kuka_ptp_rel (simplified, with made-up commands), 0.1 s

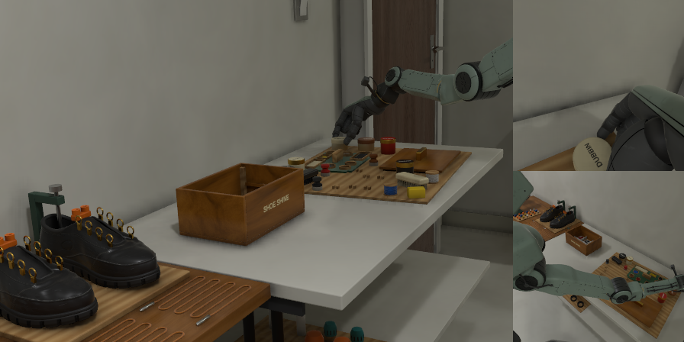R joints 39 55 37 29 -54 8, 804 -417 45, 37 42 -83, 72 -70 -4, 41, tips 20 15 149, 20 97 150, 7 53 90, -13 48 80. Torso joints 519. Base. Camera 85 1625 481, 44 -87 -24, -90 -44 -5

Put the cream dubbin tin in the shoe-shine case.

PTP_REL {A1 0.01, A2 0.06, A3 -0.16, A4 0.04, A5 0.09, A6 -0.07}
GRIP(38.9)
SET_thumb({thumb_x 0.0, thumb_y 2.5, thumb_z 0.0})
SET_index({index_x 0.0, index_y -2.6, index_z 0.0})
